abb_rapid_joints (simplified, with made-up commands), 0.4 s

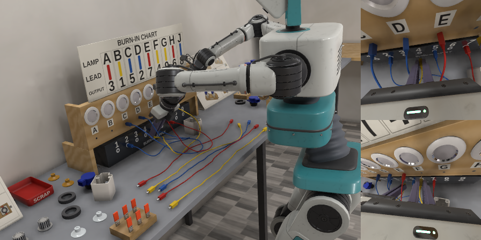R joints 105 40 -115 103 61 -44 -82, 615 -124 932, 62 25 -74, -15 -89 -42, 11. L joints 90 12 -109 79 -122 56 -107, 637 12 843, 57 -9 -82, -16 -99 -1, 11. Torso joints 333. Base. Camera -138 1121 1393, 47 -81 -35, -88 -46 -11
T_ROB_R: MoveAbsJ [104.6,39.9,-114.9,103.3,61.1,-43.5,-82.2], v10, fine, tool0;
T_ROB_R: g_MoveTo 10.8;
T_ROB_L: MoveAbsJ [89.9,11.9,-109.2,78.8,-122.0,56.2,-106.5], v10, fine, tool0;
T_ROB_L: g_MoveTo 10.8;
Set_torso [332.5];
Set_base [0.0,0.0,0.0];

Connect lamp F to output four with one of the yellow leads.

T_ROB_R: MoveAbsJ [104.3,39.3,-114.9,101.6,61.6,-42.6,-83.8], v20, fine, tool0;
T_ROB_R: g_MoveTo 0.0;
T_ROB_L: MoveAbsJ [89.6,11.7,-109.0,76.9,-121.7,54.9,-107.6], v30, fine, tool0;
T_ROB_L: g_MoveTo 0.0;
Set_base [-0.1,0.0,0.0];
